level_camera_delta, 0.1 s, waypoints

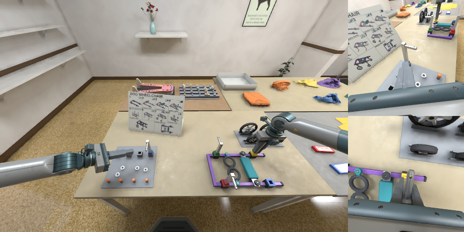R 511 644 380, 0 100 0, 100 0 0, 15. L -234 570 328, 72 50 48, 56 0 -83, 0. Base. Head 0 43. Camera 709, 0 68 73, 100 0 0

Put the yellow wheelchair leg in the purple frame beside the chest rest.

R500497501500500500485 L500499500500500499500 B500500500 E502500
